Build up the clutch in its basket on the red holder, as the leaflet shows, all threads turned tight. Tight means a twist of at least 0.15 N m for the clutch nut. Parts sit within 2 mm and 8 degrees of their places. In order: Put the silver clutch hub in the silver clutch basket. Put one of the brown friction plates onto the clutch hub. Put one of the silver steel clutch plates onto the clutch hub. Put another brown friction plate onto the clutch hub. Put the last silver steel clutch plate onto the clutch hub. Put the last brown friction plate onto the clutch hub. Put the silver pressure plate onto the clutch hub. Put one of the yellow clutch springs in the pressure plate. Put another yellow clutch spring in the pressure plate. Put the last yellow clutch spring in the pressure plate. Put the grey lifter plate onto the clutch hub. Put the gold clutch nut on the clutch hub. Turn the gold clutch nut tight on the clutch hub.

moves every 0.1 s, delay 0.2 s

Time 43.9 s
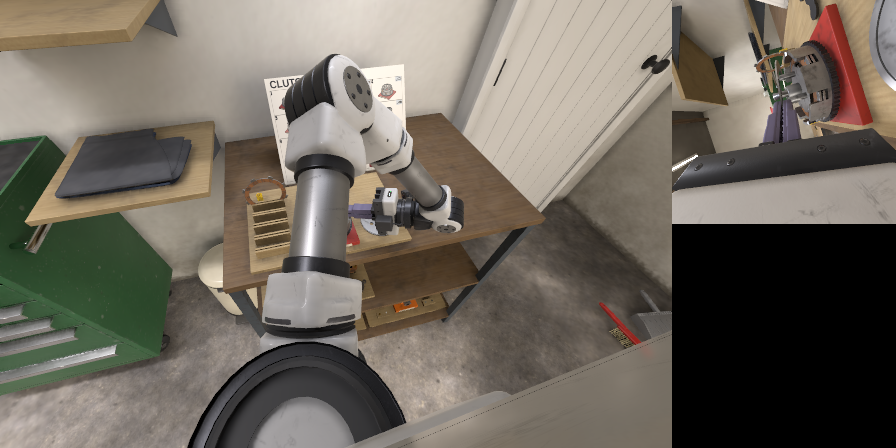C551 R502619358406523526522597493002e497540329

R500507501
R500509501500500501500
R500508500
R500505500501500501500
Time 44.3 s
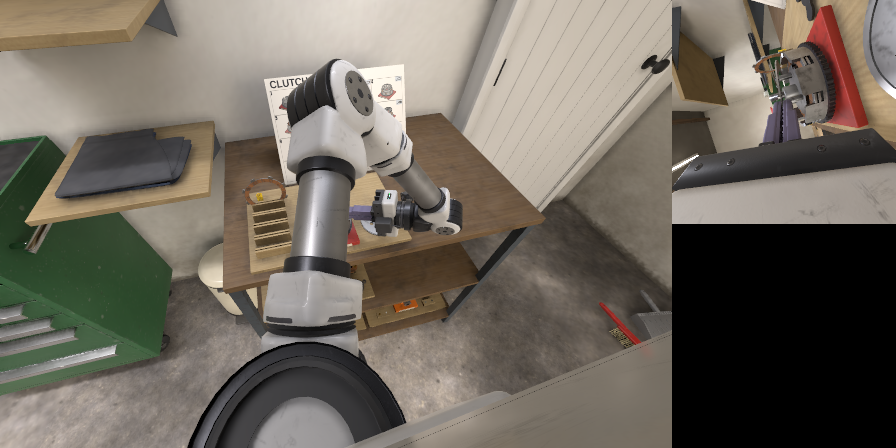C551 R502621358406523526522597493002e498541330

hold
hold
hold
R499500500499500500511
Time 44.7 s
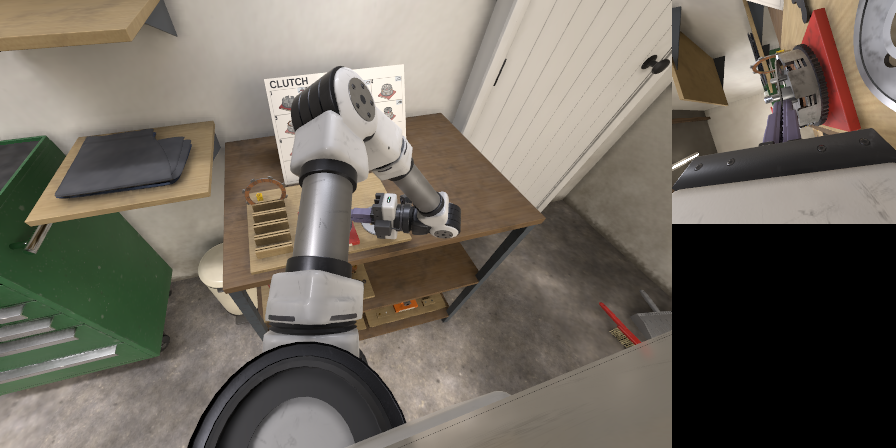C551 R502623358406521527521598494002e499544331

hold
hold
hold
hold
hold
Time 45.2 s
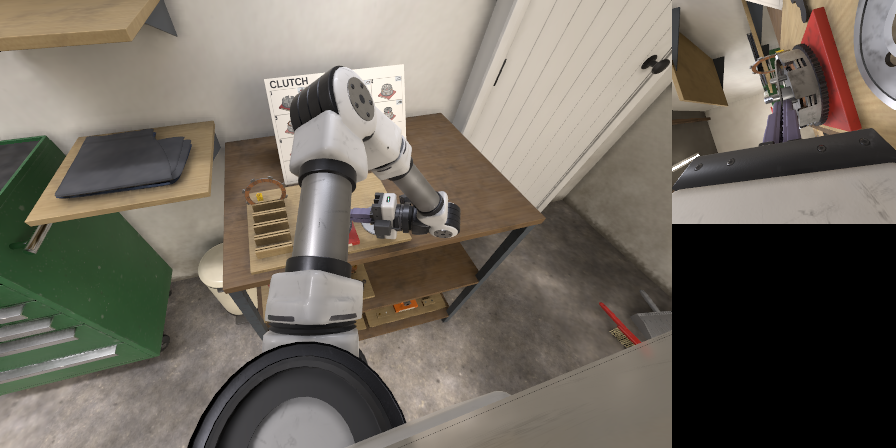C551 R502623358406522526521598493005e498543331

R503499499
R506498498e507498499
R509497497e510496498
R510497497e510496498
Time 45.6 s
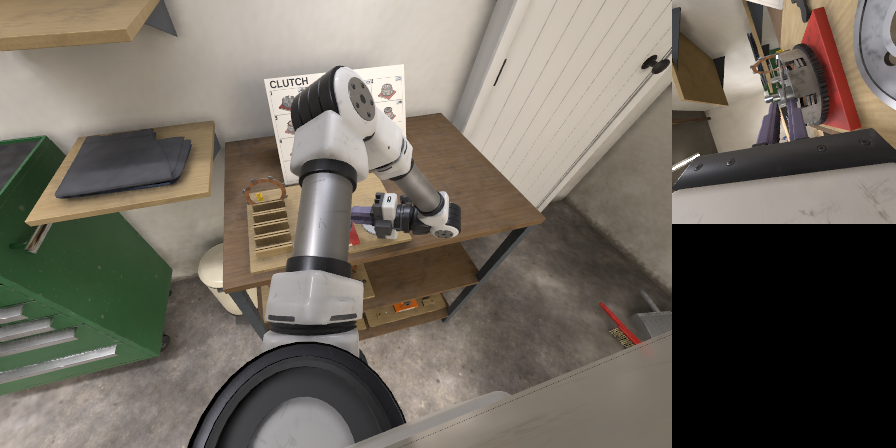C551 R503623358406522526521598493013e499543331

R508498498e508497498
Re503499499
R501499500
hold
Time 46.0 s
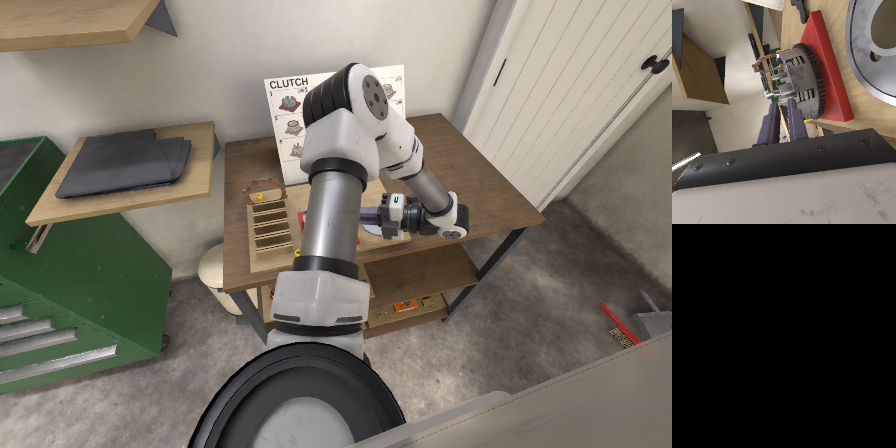C551 R506622357406522526521598493013e502542330

hold
R500486500
R498473502499501499512
R488469506494505494500
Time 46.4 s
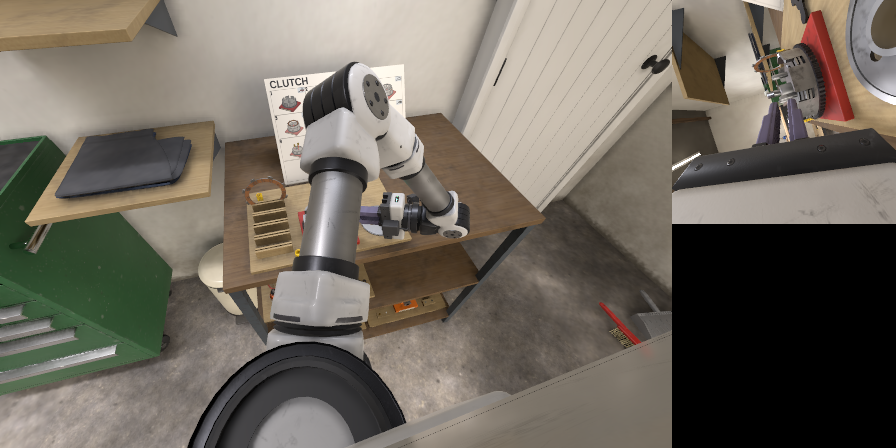C551 R506621357406522526521598493013e503542330

R477475511489509489500e446471486
R469484514485512486500e423484486
R466494516484514484500e417494482
R466499516483515483500e422496475
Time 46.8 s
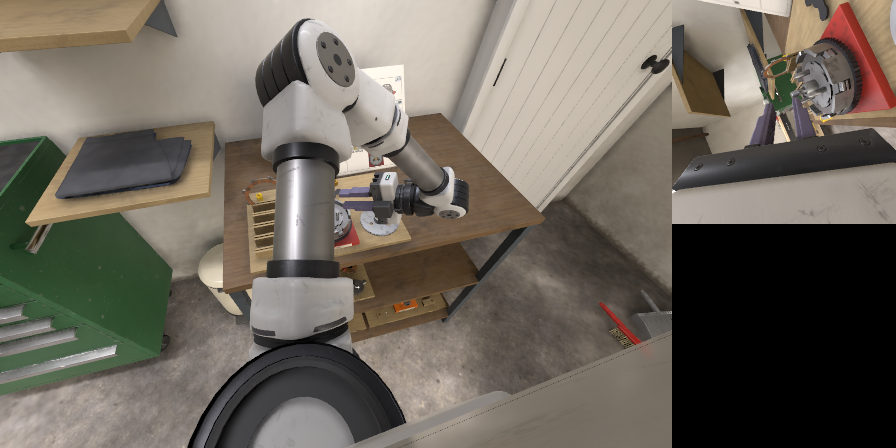C551 R501611360410531531527595484025e491531325

R467499515483515484500e425500470
R467499515483515484500e427511468
R467500515483515483500e428523466
R466499514483515483500e433532466
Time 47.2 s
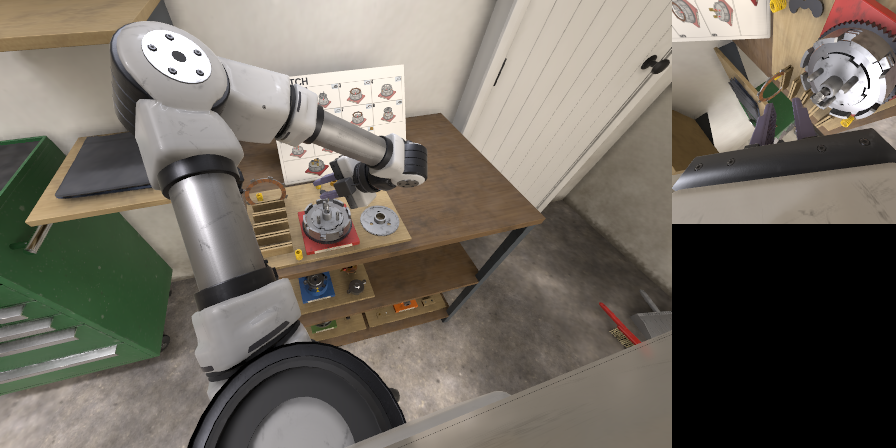C551 R488609366428559536542579455025e459529316

R466498513484514484500e442540469
R467498513484514484500e453541472
R468498513483515484500e466534476
R468497512483515484500e477522480
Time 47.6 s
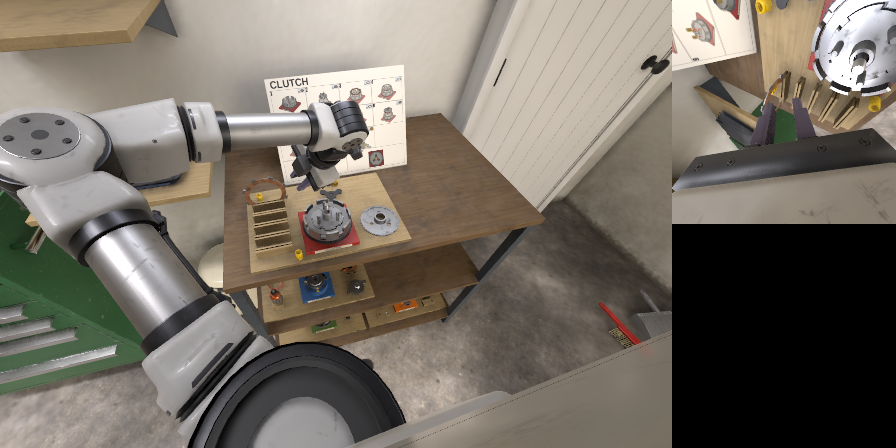C551 R473609372455584530546551427025e431542302

R468497511483515483500e486518488
R468496511483515483500e492513494
R469498510484515484500e498510502
R476504508488511488500
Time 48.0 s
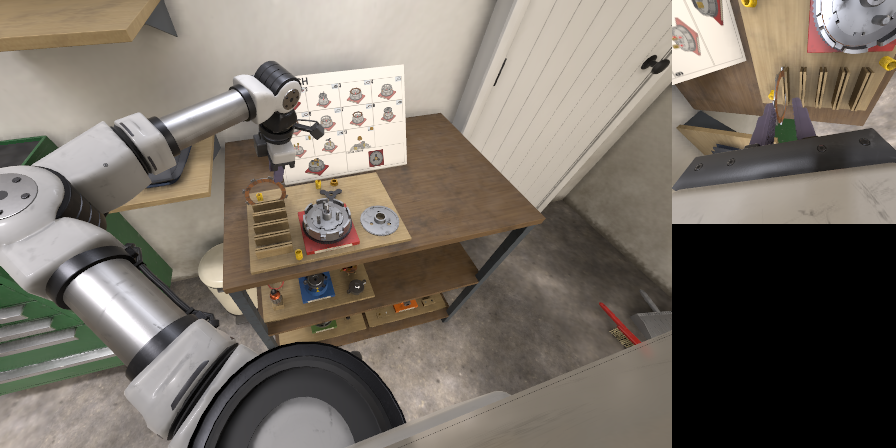C551 R459607377483598514537520409025e420552294

R485511504492507492500
R494510502496504497500
hold
R500500500
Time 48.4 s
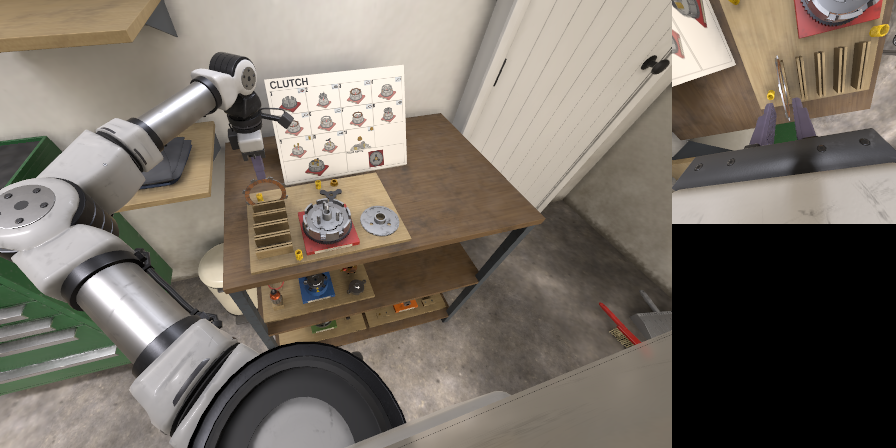C551 R451610380500600500525500403025e420558296

hold
R499501500
R500507500
R500513500
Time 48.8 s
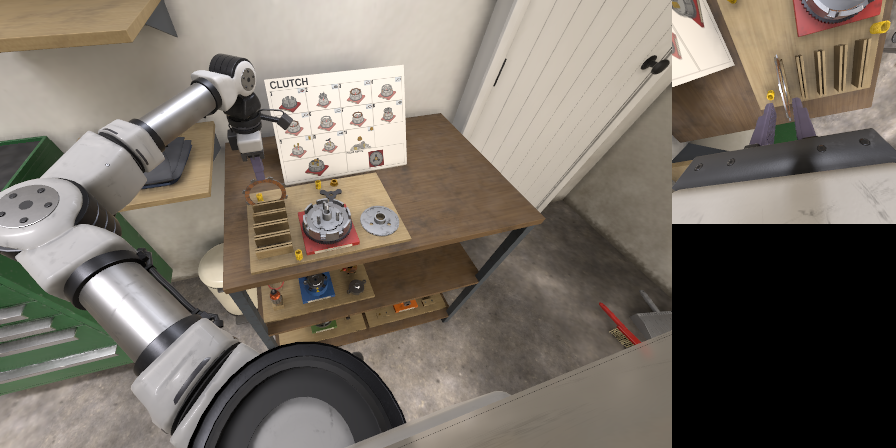C551 R450610380500600499524499403025e420558296

R500515500
R500513500501500499500
R500508500
hold
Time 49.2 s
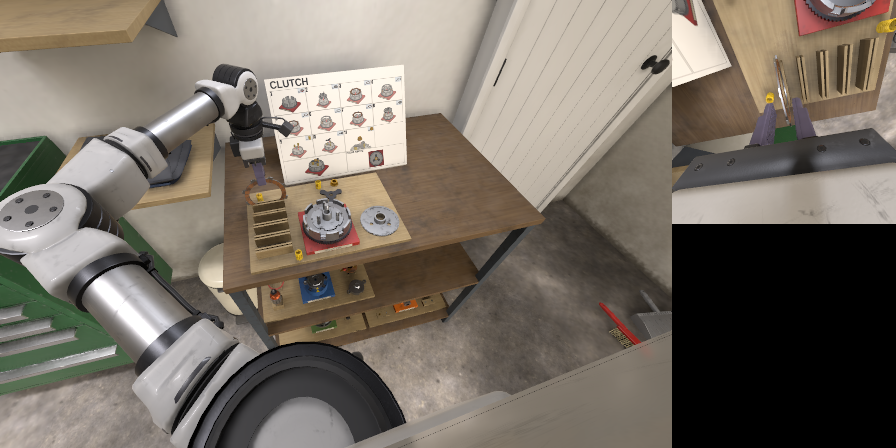C551 R450615380500600499524499403025e420560296

hold
R500500500500500500476
hold
hold
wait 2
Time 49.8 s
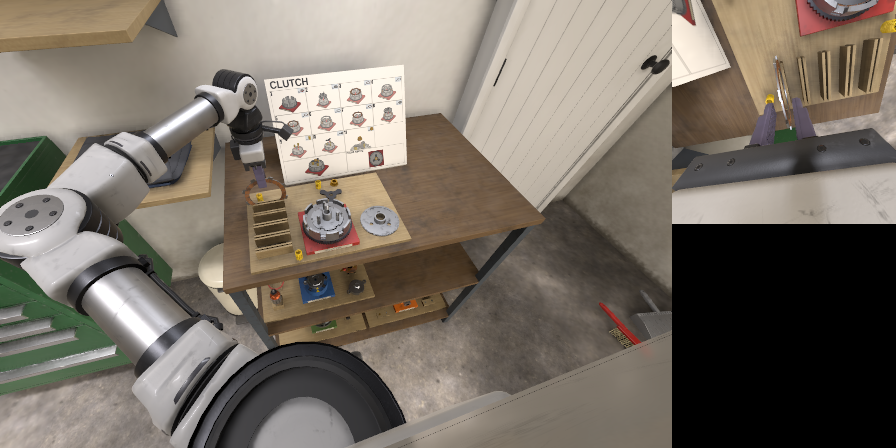C551 R450616380500600500524500403025e419562296

hold
hold
hold
R500487500
R501472500
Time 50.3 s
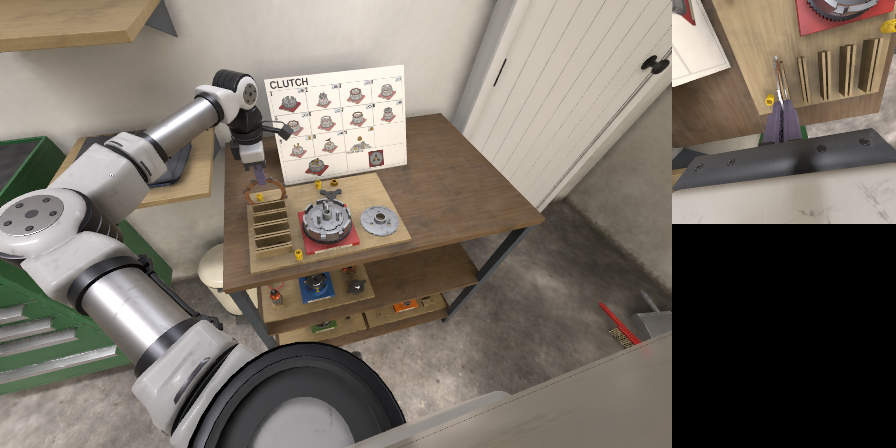C551 R450616380500600500524500403003e419562296

R505459498503498503500
R512457496507496506500
R520470492513492510500
R528489489517489513500
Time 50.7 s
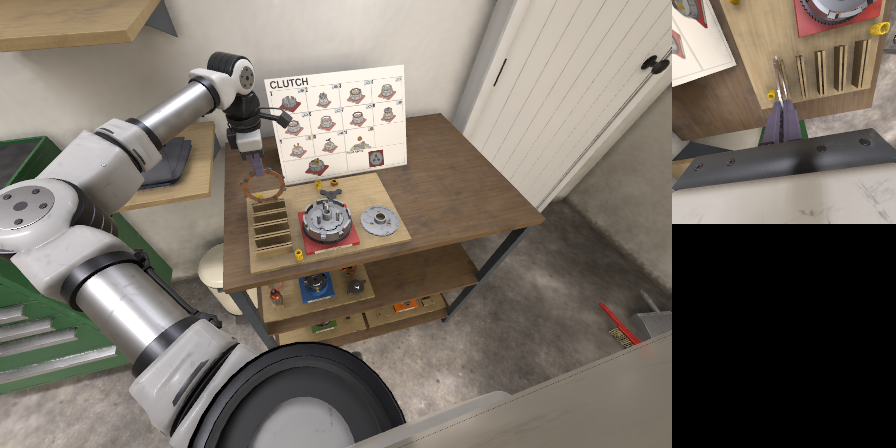C551 R451606380499600502525502403002e420556295

R532502487520488514500
R532507487520489514500e504490499
R532508486519488514500e506500510
R532508486519488514500e515497520
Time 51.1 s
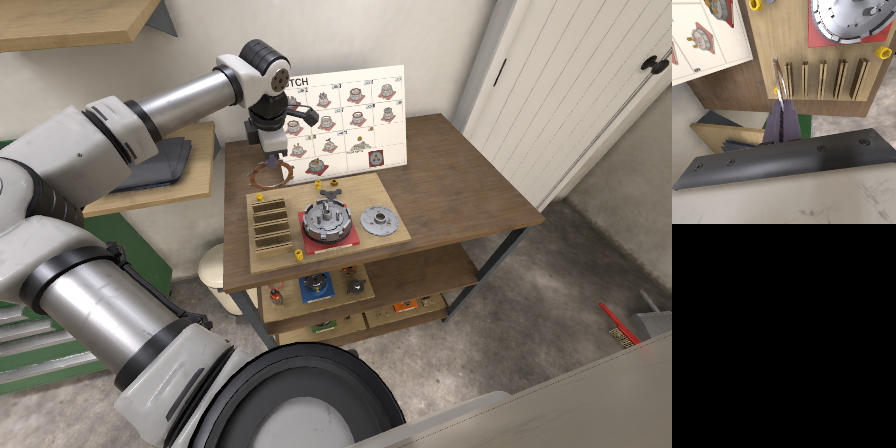C551 R461599376480595523536529411002e420546290

R533507486520488515500e524488527
R533507485520488515500
R533506484520487515500
R532507484520487515500
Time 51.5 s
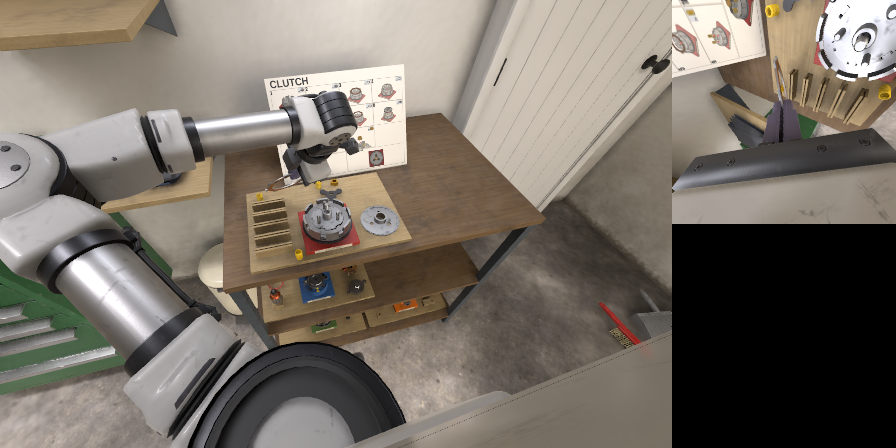C551 R475602370456579542539560430002e426543297

R533506483520488515500
R533507483520488514500e574489542
R531510483518489513500e590473531
R528512485517489512500e597473521
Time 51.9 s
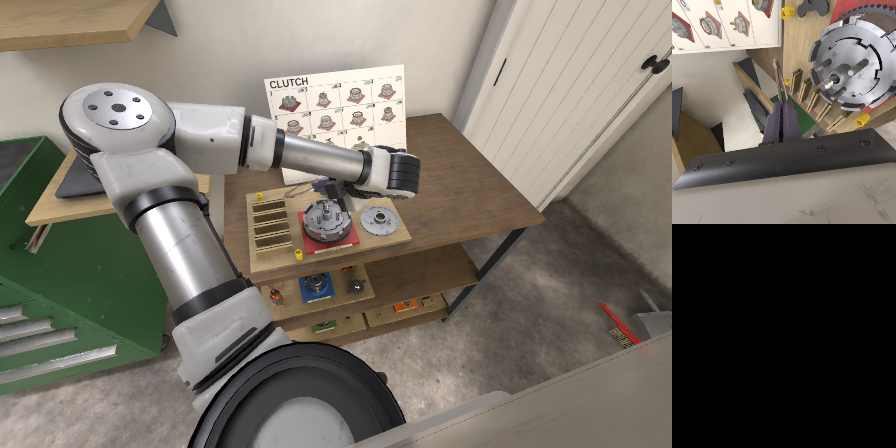C551 R488605363433553552533584458002e446541315

R521517488513492509500e578491515
R514522493508495505500e553507512
R506525496504497502500e530514510
R503524498e517516509
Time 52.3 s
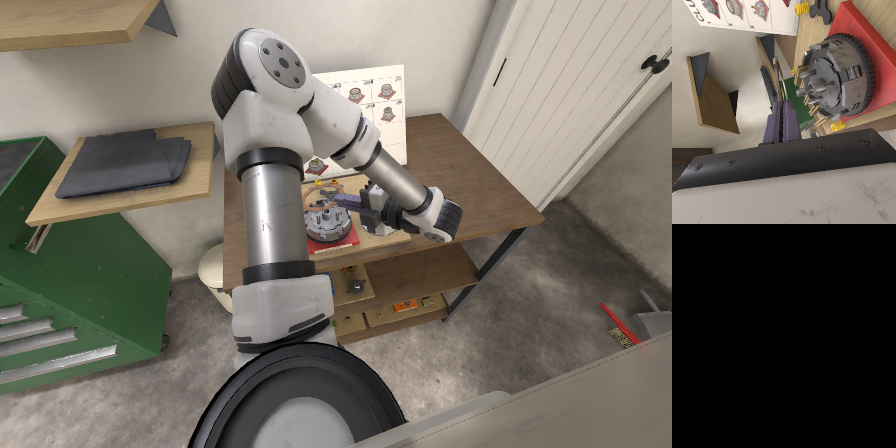C551 R499610357418527551521596484002e482533325

R501516499
hold
hold
hold
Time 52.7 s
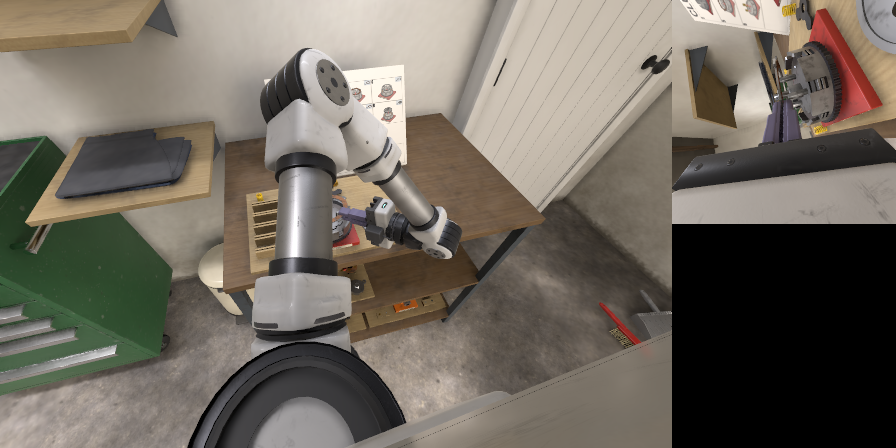C551 R501620356416523550520597488002e490539329

R500503500500500501500
R500507500
R500509499
R500509499500501500500
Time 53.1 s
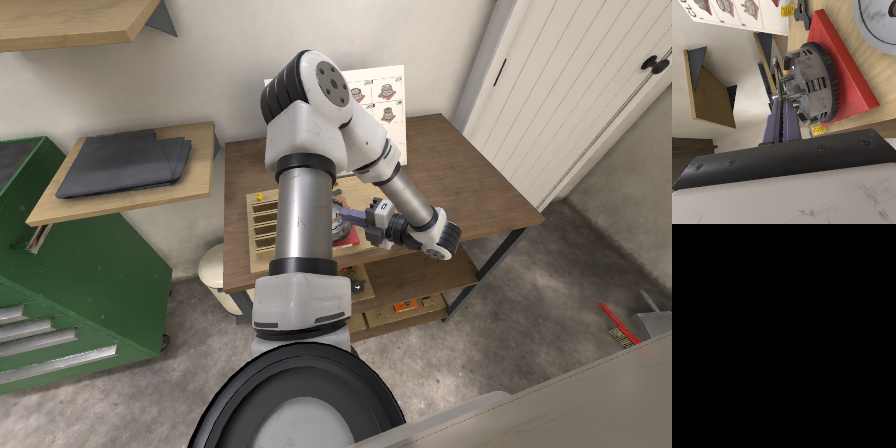C551 R501620356417523550520597488002e491539329

hold
R500502500
hold
hold
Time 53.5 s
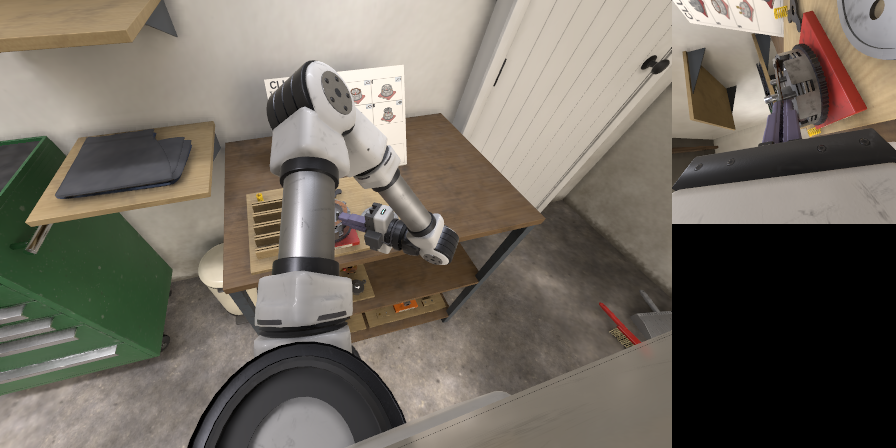C551 R501623356417523551519597488002e491542330

R500500500500500500510
hold
hold
hold
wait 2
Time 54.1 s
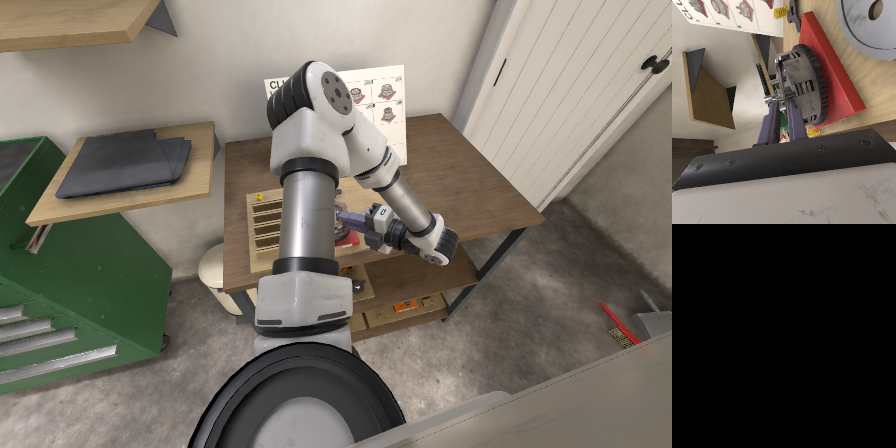C551 R501623356417523551519597488012e491542330

R502499499
R505498497
R508497495e509497498
R509497494e511495498
R507497496e509496498
hold
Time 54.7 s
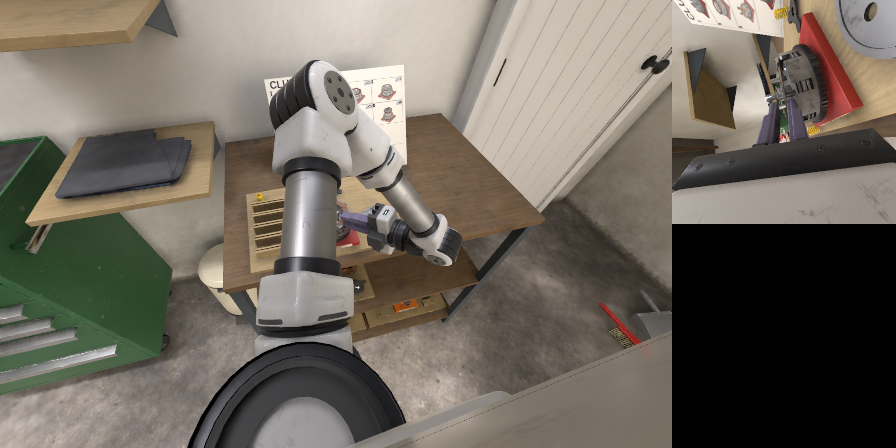C551 R503623355417523551519597488012e493541330

hold
R500500500
hold
R502496501498501499538
R503489503496502496500
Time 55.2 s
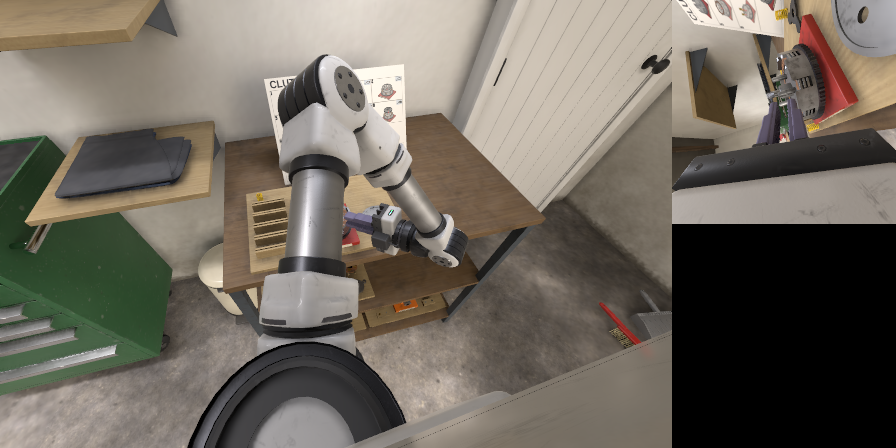C551 R504622354417523551519597488012e495540329

R506490506491504491500e478483492
R511500510485506486500e464492494
R514510512481508482500e456502496
R515514512481509481500e453510497
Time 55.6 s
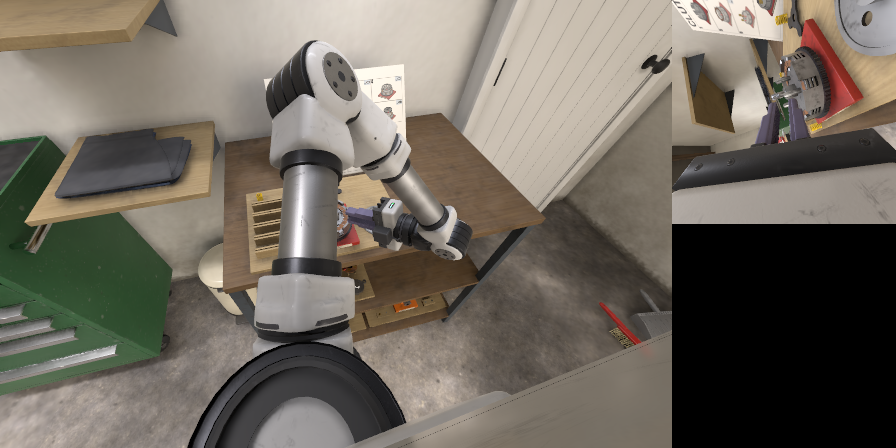C551 R505619354419528551523596484015e491536327

R515513511481509481500e453515497
R516513511480509481500e453524498
R516512511480509481500e459523496
R516512510481509481500e466520495
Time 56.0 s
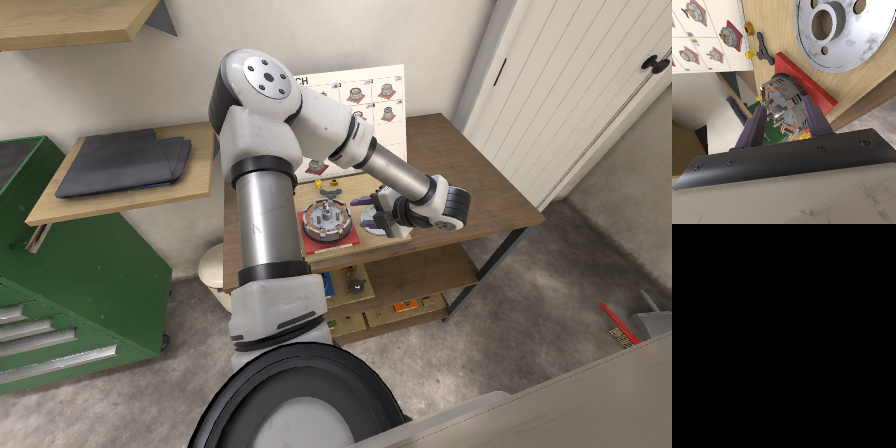C551 R512623359438563547543577453050e473539326

R517511509481509481500
R517510509480509481500
R517510509480509481500
R517510509481509481500
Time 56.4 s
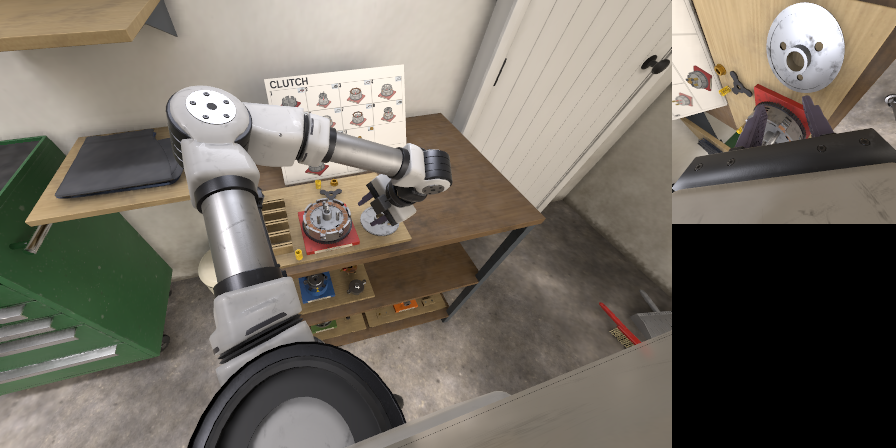C551 R519628364464588531553547429050e458548325

R515508507483508482500
R512506505486506485500
R508504503490504491500
R504502502
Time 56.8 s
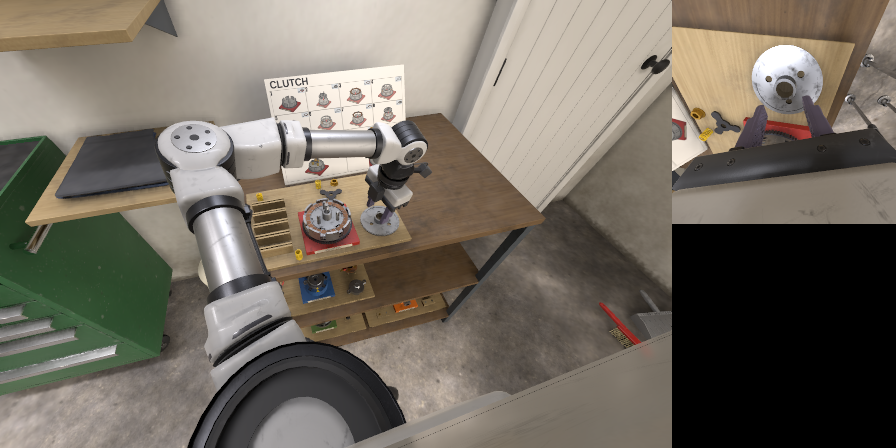C551 R526632367491599508551511415050e451559324

R501501500499501499500
R500500500
hold
R500504500
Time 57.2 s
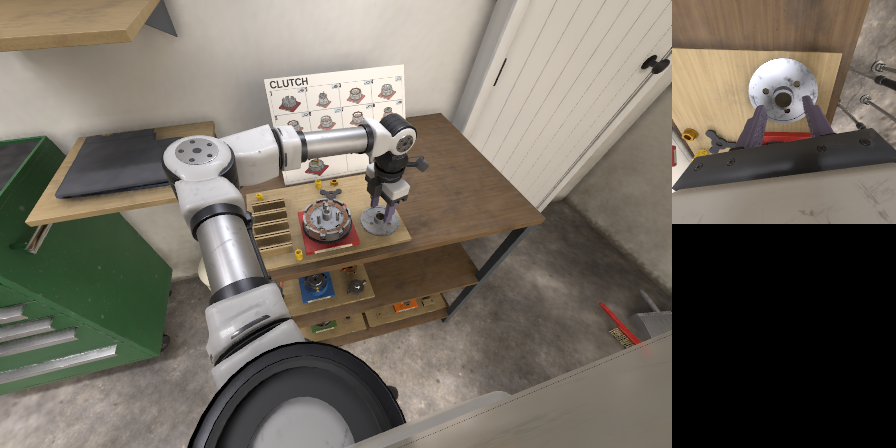C551 R528633368500600499548499412050e450563325

R500511500500499500500
R500516500
R500516501
R500513500
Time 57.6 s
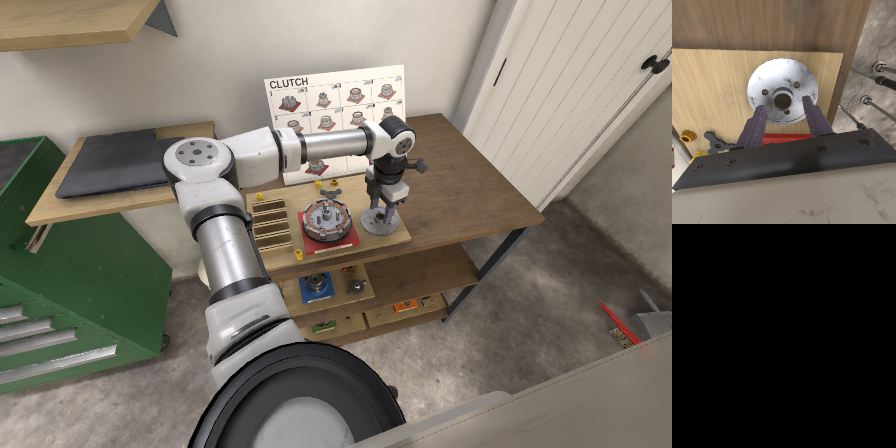C551 R528635368500600499548499412050e450564325

hold
hold
hold
R500500500500500500460
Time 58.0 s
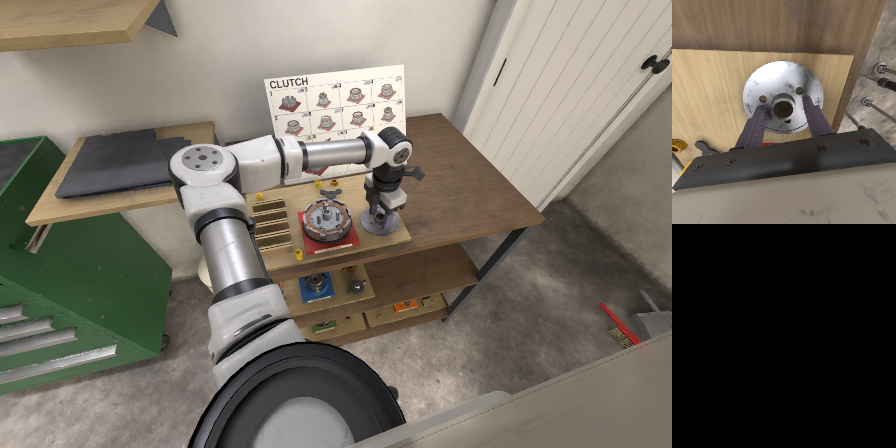C551 R528640368500600499548499413050e451567325

R500500500500500500460
R500500500500500500460
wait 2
R500500500500500500460
hold
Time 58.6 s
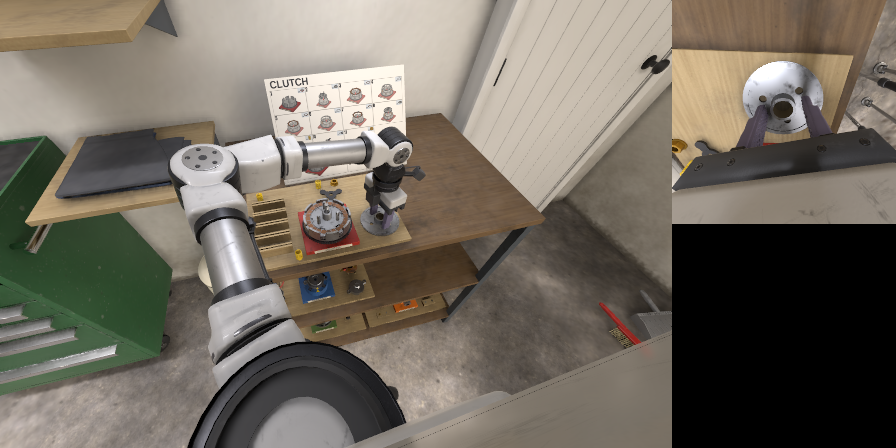C551 R528640368500600499548499413048e451567326

hold
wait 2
R500486500
R499472500
R498458500
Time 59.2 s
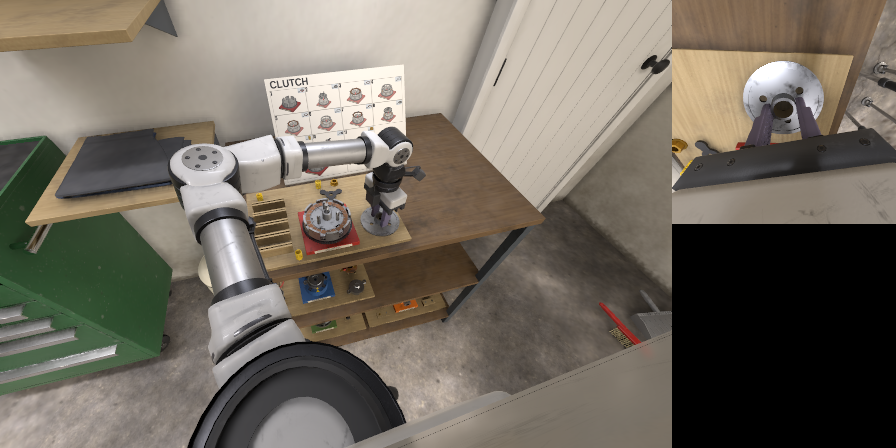C551 R528640368500600500548500413032e451567326

R494452499500499500500
R483454496500496500500
R470462493500493500500
R458475491499491500500
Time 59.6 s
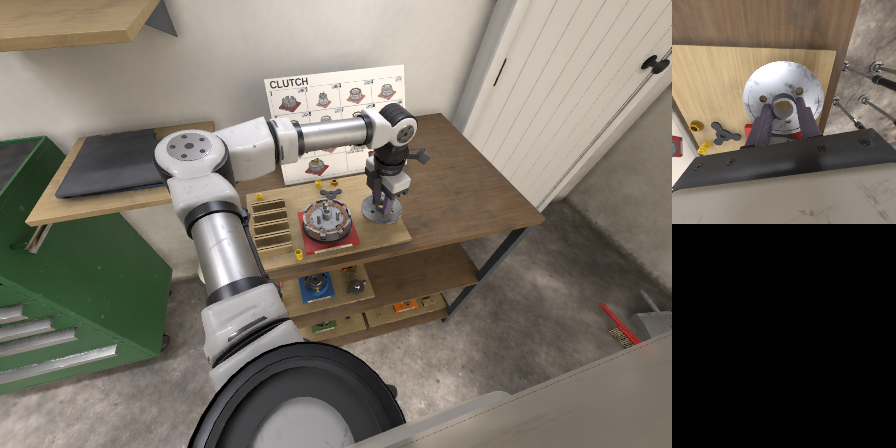C551 R527625368500600500549500413032e449559324

R452486490499490500500
R449493490499490500500
R450496490500490501500
R458502491500491501500
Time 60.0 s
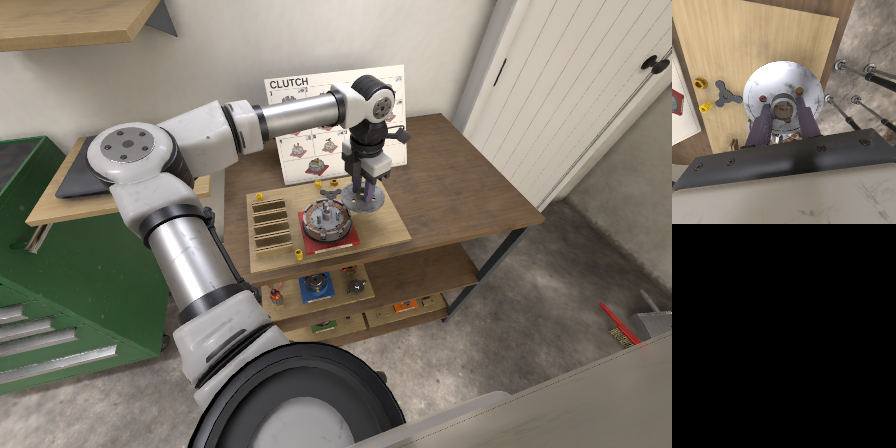C551 R511613364501600499559499419032e438553314

R469509493500493500500
R482515496
R492517499
R498512500500500501500
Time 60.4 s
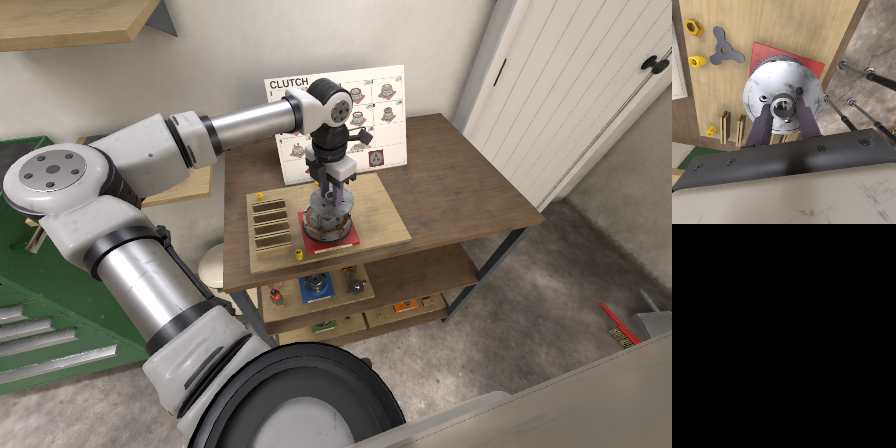C551 R494614361500600500569500427032e426552302

Re500506502
hold
hold
R500500500
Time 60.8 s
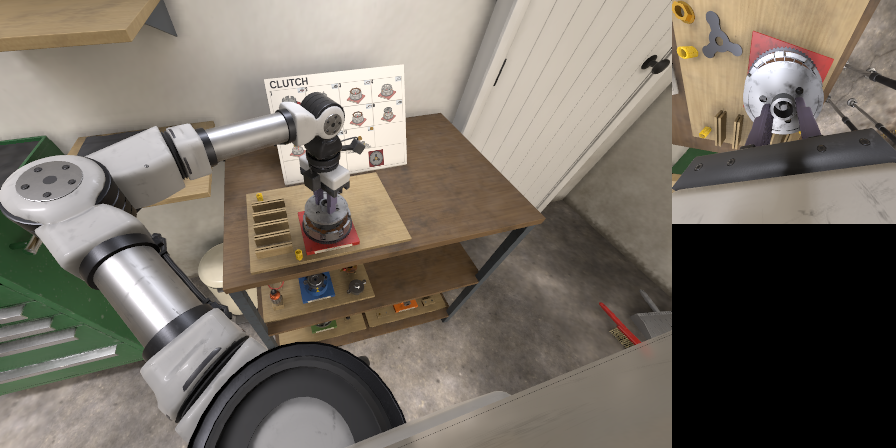C551 R492619360500600499569500428032e425555302

R500502500
R500505500
R500506500
R501506500
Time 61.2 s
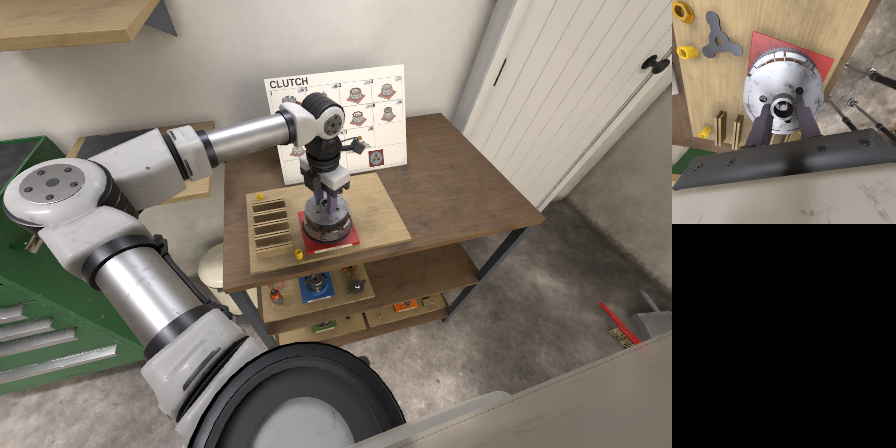C551 R492619360500600500569500428032e425556302

R501505499
R500506499
R500506500500500499500
R500506500
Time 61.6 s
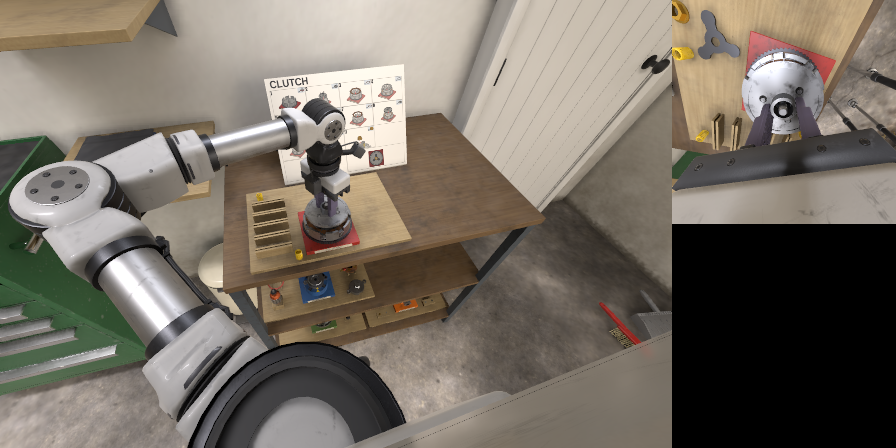C551 R492622360500600499569500428032e425557302

R500505500
R500505500
R500505500
R500506500
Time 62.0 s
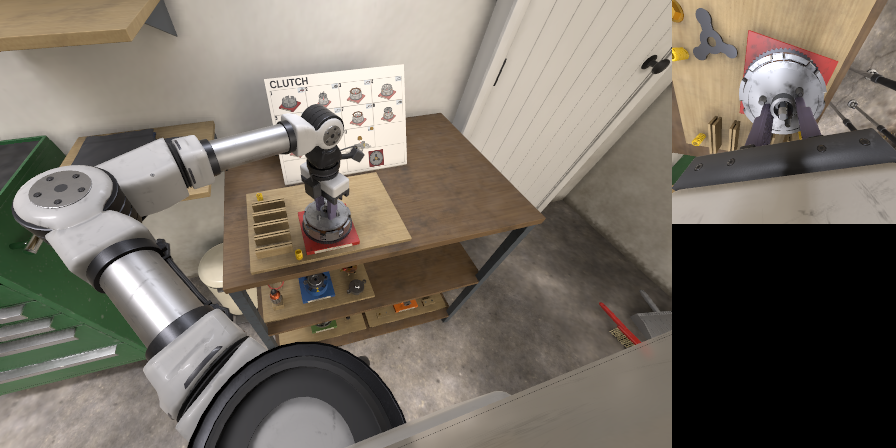C551 R492624360501600499569499428032e424558302

R500506500
R500505500
R500503500
R500502500
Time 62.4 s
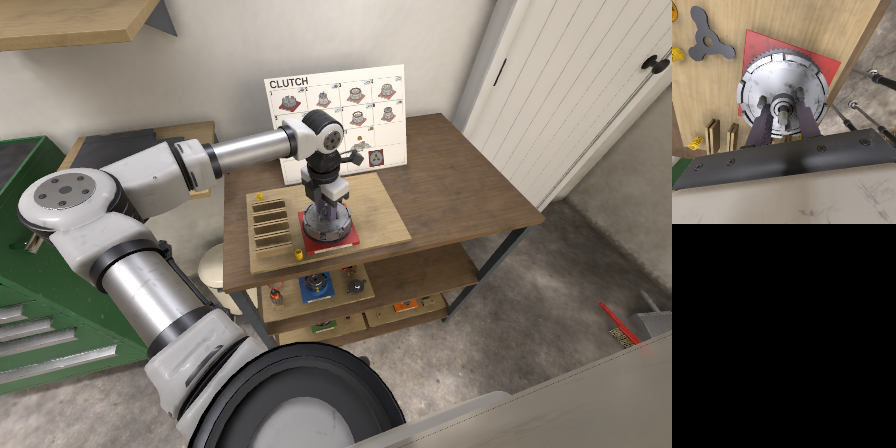C551 R492627360501600499569499428032e424560302

hold
hold
R500500500500500500500
hold
hold
hold
R500500500500500500510
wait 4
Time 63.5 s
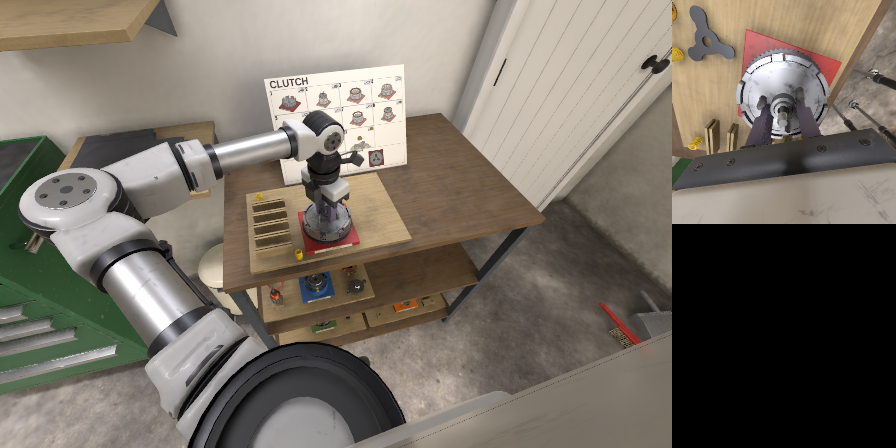C551 R492627360500600500569500428032e424560302

hold
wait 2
R500487500
R499474499500501500490
R495466494500506500500
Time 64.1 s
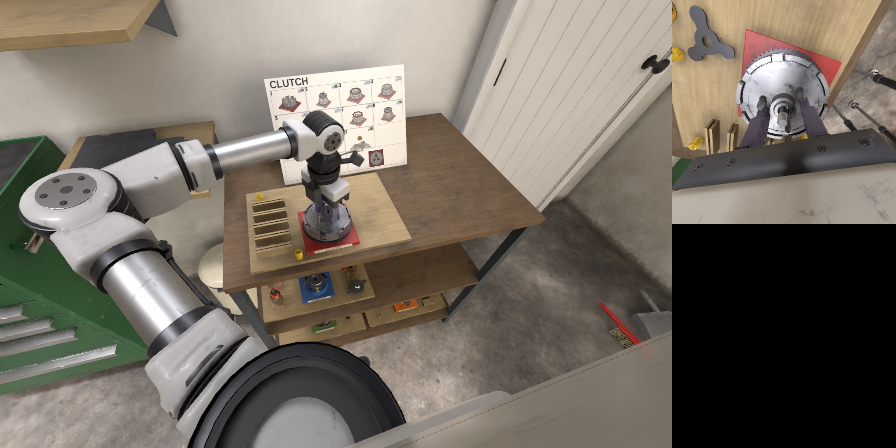C551 R492627360500600500569500428042e424560302

R490468487500512500500
R485486479500518500500
R481506475500522500500
R479519473499524500500
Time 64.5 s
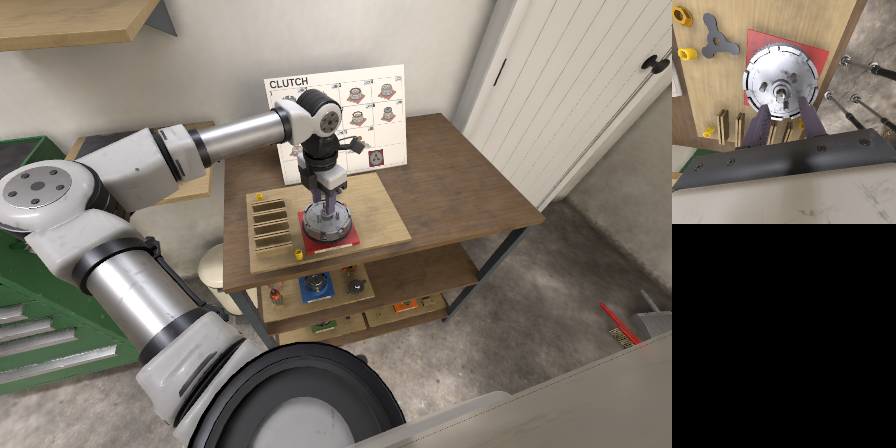C551 R490615358500600500563500422033e423554299

R479521472499525500500
R480522472500525500500
R481522474500523500500
R485523480499517500500
